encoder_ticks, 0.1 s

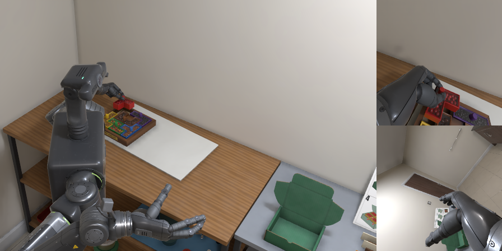R joints 97 130 -51 131 106 -35 115, 268 -430 636, 78 60 16, 62 -76 -20, 96, tips 15 -12 123, 21 106 124, 4 106 125, -13 107 122, -28 104 102. L joints -38 42 69 64 89 -43 18, 148 815 114, 76 -14 -64, -13 -99 6, 4, tips 16 -33 124, 16 -59 126, 6 -45 62, -10 -43 56, -22 -42 51. Torso joints 379. Base. Camera 106 -1195 1474, 16 78 -61, 99 -14 7
3151,3525,1465,3536,3254,1644,3361,96,15,-12,123,21,106,124,4,106,125,-13,107,122,-28,104,102,1616,2523,2829,2777,3055,1555,2252,4,16,-33,124,16,-59,126,6,-45,62,-10,-43,56,-22,-42,51,379,0,0,2048

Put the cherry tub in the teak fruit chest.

3151,3525,1465,3536,3254,1644,3361,96,15,-12,123,21,106,124,4,106,125,-13,107,122,-28,104,102,1622,2522,2824,2771,3054,1559,2246,0,19,-44,121,18,-49,122,6,-45,62,-10,-43,55,-21,-41,52,379,0,0,2048
